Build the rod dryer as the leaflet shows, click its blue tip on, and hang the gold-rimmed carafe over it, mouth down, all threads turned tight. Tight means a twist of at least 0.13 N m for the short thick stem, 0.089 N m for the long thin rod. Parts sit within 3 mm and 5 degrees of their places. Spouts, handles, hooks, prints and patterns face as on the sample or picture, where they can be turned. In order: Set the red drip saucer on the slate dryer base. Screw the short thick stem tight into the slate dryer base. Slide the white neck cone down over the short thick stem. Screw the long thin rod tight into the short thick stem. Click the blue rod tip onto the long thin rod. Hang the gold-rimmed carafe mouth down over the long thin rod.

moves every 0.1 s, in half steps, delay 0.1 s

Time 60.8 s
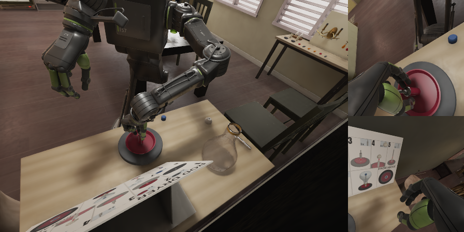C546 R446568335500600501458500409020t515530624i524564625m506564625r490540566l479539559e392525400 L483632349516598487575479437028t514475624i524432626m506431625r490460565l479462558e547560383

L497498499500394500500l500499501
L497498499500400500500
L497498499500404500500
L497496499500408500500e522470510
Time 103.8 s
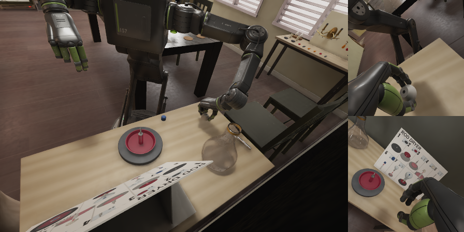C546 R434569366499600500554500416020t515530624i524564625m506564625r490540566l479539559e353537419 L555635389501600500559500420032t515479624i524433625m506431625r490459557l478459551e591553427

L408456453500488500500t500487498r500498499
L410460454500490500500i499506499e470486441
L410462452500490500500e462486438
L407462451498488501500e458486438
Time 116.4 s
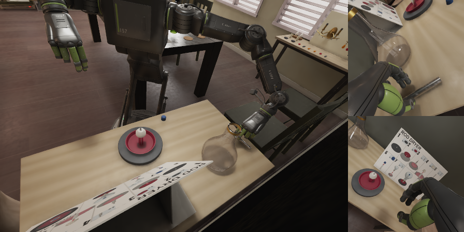C546 R434569366499600500554500416020t515530624i524564625m506564625r490540566l479539559e353537419 L602643370500600501580500560030t515476624i524431625m506431625r490460566l479460559e595555438

L496498502
L494496502
L496496502
hold
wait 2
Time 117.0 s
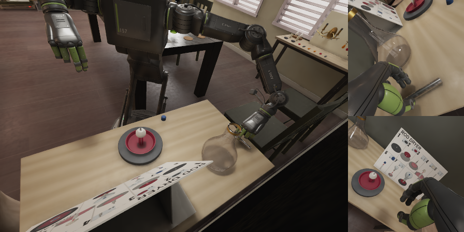C546 R434569366499600500554500416020t515530624i524564625m506564625r490540566l479539559e353537419 L602643370500600501580500560030t515476624i524431625m506431625r490460566l479460559e595555438

L499500503t500497500m500501500r500500499
L500502504t500493499i500503500m500503500r500500498l500500499
L501506506t500498500i500501500m500501500r500500499l500501500
L503506507t500494499i500503500m500503499r500500499l500500499
L502506506t500502500i500501500m501500500r500500501l501500501
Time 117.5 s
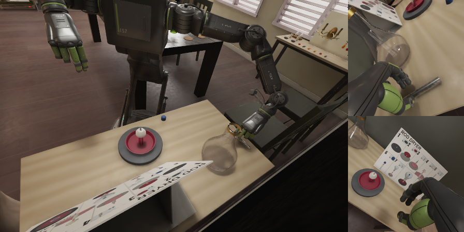C546 R434569366499600500554500416020t515530624i524564625m506564625r490540566l479539559e353537419 L602644371500600501580500560024t515471624i524432625m506433625r490460565l478461559e595555437

L502508504500502500500
L500510504t500504501m500499501
L499508503
L499508503
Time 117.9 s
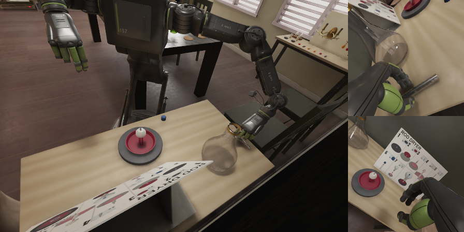C546 R434569366499600500554500416020t515530624i524564625m506564625r490540566l479539559e353537419 L603647371500600501580500559025t515473624i524433625m507433625r490460566l479461560e594556435

L499508503
L499508503
L498508501
L498508501
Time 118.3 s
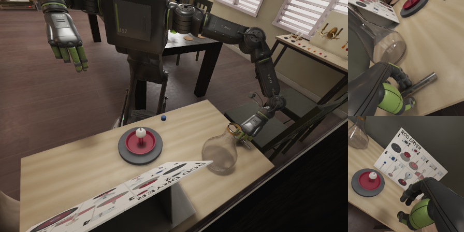C546 R434569366499600500554500416020t515530624i524564625m506564625r490540566l479539559e353537419 L603649371499600501580500559026t515474625i524433625m506433626r490460566l479461560e594557434

L499496503
hold
L498498501
hold
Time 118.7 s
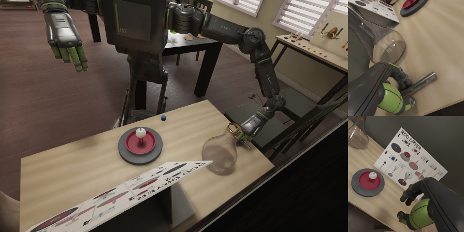C546 R434569366499600500554500416020t515530624i524564625m506564625r490540566l479539559e353537419 L603649371500600501580500559026t515474625i524433625m506433626r490460566l479461560e594557434

hold
hold
Lt500496500i500502500m500503500
Lt500493500i500504500m500505500
Li500504500m500506500
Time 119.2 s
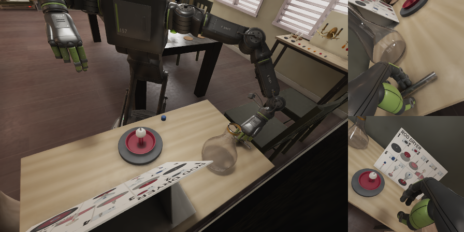C546 R434569366499600500554500416020t515530624i524564625m506564625r490540566l479539559e353537419 L603649371500600501580500559021t515472625i524435625m506436626r490460566l479461560e594557434

Lt500494499i500504500m500506499
Lt500494499i500504500m500506499
Lt500495500i500504500m500500499
Lt500501500i500505500m500499500
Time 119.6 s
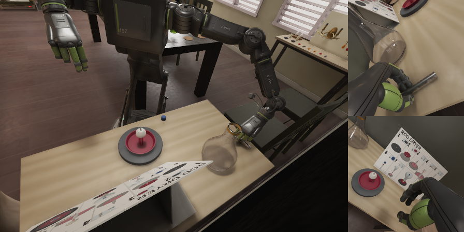C546 R434569366499600500554500416020t515530624i524564625m506564625r490540566l479539559e353537419 L603649371500600501581500559012t515467625i524439625m506440625r490460566l479461560e594557434

Lt500498499i500501499m500502499
Lt501490496i499504498m500506498r500500498l500500499
Lt502482494i499507497m500509497r500500497l500500497
Lt502480493i498509497m499509496
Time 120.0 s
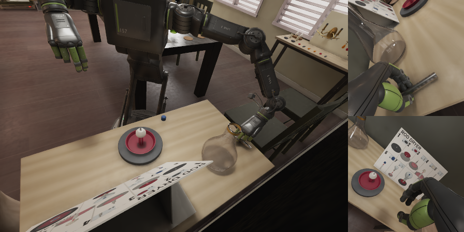C546 R434569366499600500554500416020t515530624i524564625m506564625r490540566l479539559e353537419 L603649371500600501580500559010t516466624i524441625m507441625r490460564l479461558e594557434

Lm499509496r500500497l501500497
Lr500500497
Lr500500497l500500498
Lr500500497l500500498
